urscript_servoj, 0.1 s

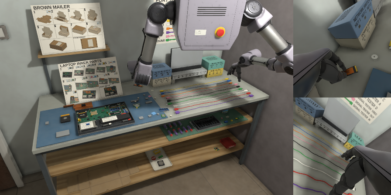R joints -37 43 125 26 -44 13, 320 -370 173, 0 0 -100, 97 25 0, 96, tips 15 -12 123, 26 105 124, 5 106 125, -16 106 122, -40 102 103. L joints -5 13 91 20 -50 -14, 445 334 57, -1 1 -100, -98 19 1, 0, tips 15 -40 124, 21 -58 126, 5 -44 63, -12 -42 56, -28 -40 51. Torso joints 628. Base. Camera -1025 301 814, 86 -2 -52, -2 -100 0
servoj([-0.6473, 0.7589, 2.1829, 0.4512, -0.7718, 0.2315]) # right
rq_move(0) # right
set_thumb([0.015, -0.012, 0.123]) # right
set_index([0.026, 0.105, 0.124]) # right
set_middle([0.005, 0.106, 0.125]) # right
set_ring([-0.016, 0.106, 0.122]) # right
set_little([-0.040, 0.102, 0.103]) # right
servoj([-0.0852, 0.2219, 1.5838, 0.3557, -0.8785, -0.2455]) # left
rq_move(255) # left
set_thumb([0.015, -0.040, 0.124]) # left
set_index([0.021, -0.058, 0.126]) # left
set_middle([0.005, -0.044, 0.063]) # left
set_ring([-0.012, -0.042, 0.056]) # left
set_little([-0.028, -0.040, 0.051]) # left
set_torso([0.628])
set_base([0.000, 0.000, 0.0000])

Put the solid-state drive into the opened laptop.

servoj([-0.6459, 0.7556, 2.1832, 0.4495, -0.7742, 0.2293]) # right
servoj([-0.1365, 0.3165, 1.6307, 0.5677, -0.9050, -0.4357]) # left
set_thumb([0.017, -0.053, 0.119]) # left
set_index([0.021, -0.046, 0.120]) # left
set_little([-0.027, -0.040, 0.051]) # left
